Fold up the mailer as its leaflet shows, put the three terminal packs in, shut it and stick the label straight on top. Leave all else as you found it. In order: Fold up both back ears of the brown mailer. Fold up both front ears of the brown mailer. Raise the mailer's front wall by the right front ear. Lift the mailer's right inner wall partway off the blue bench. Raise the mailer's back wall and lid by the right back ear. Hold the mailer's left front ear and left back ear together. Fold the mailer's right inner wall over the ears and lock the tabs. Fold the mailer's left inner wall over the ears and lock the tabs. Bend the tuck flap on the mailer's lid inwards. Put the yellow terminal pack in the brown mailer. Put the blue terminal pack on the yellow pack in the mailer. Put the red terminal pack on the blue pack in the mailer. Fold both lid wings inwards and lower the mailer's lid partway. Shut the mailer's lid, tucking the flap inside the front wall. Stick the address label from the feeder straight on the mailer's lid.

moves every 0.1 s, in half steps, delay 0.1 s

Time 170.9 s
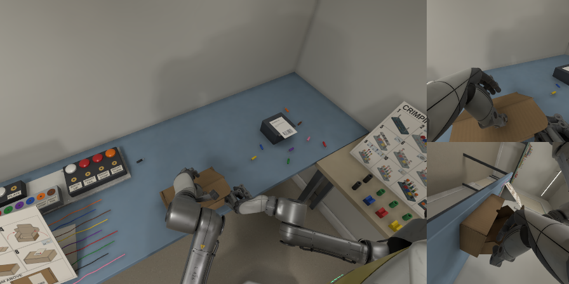C552 R522710355450526583414500449005t517534622i519565623m507547574r489544566e645692290 L491691349538586533551510415048t514477633i524416635m506410635r489407631e478695235

R547474584456498476500t498489500i498512500r500499503e555406686 L504502496502500500500i501495500m500499500r500505500
R511478596454498474500i499508500m500500503e513394702 L504506494t499505500i500501500m500504500r500506500
R473482596454498474500r500500501e469396696 L502508490504500502500r500504500
R447488592458500476500e433402676 L502506490t500503500
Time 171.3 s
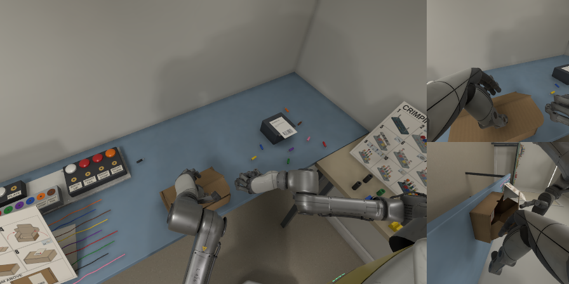C552 R532707370456556570415497448025t515522622i517580623m507547579r489543571e657674325 L492692349538586534551511415055t513484634i525414635m506411635r489411631e479696233

R429490584458500478500t500499500 L502506488504498502500
R420494575458500478500 L502506490
R410496555458500476500 L504506490502500502500
R398500535456500476500 L504506490502502502500
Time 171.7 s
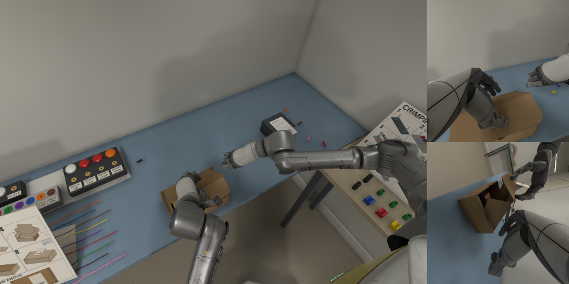C552 R521707386465578552414496449027t515521622i517581623m507547580r489543571e640654357 L493693347536586536552513415056t513486634i524413636m506413635r489412631e481696230

R390504513458498478500e346458557 L504506490504500502500
R390510497460498480500 L502506490
R394518481460500478500 L504506492504500500500
R402528473460500478500 L504508492504500502500t500501500
